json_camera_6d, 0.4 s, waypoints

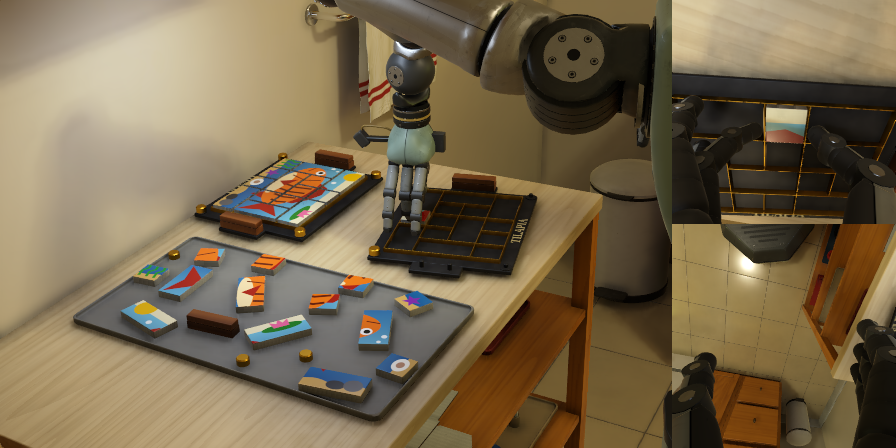R 523 -133 1481, 6 89 44, -97 -6 25, 126, tips 0 -75 145, 23 74 147, 0 74 147, -23 74 147. L 130 -32 1695, 6 89 45, 32 -44 84, 43, tips 0 32 145, 23 -79 144, 0 -28 146, -23 -79 144. Base. Camera 1632, -6 -89 -45
{"right": {"position": [0.523, -0.133, 1.481], "rotation": [-0.249, 0.445, -0.860, -0.967, -0.059, 0.249], "gripper": 0.126, "thumb": [0.000, -0.075, 0.145], "index": [0.023, 0.074, 0.147], "middle": [0.000, 0.074, 0.147], "ring": [-0.023, 0.074, 0.147]}, "left": {"position": [0.130, -0.032, 1.695], "rotation": [-0.944, -0.095, 0.316, 0.324, -0.444, 0.835], "gripper": 0.043, "thumb": [0.000, 0.032, 0.145], "index": [0.023, -0.079, 0.144], "middle": [0.000, -0.028, 0.146], "ring": [-0.023, -0.079, 0.144]}, "base": [0.000, 0.000, 0.000]}

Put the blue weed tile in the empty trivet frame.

{"right": {"position": [0.523, -0.133, 1.480], "rotation": [-0.248, 0.446, -0.860, -0.967, -0.059, 0.249], "gripper": 0.126, "thumb": [0.000, -0.075, 0.145], "index": [0.023, 0.074, 0.147], "middle": [0.000, 0.074, 0.147], "ring": [-0.023, 0.074, 0.147]}, "left": {"position": [0.095, -0.045, 1.676], "rotation": [-0.944, -0.095, 0.316, 0.324, -0.444, 0.836], "gripper": 0.059, "thumb": [0.000, 0.040, 0.145], "index": [0.023, -0.099, 0.132], "middle": [0.000, -0.037, 0.146], "ring": [-0.023, -0.099, 0.132]}, "base": [0.000, 0.000, 0.000]}
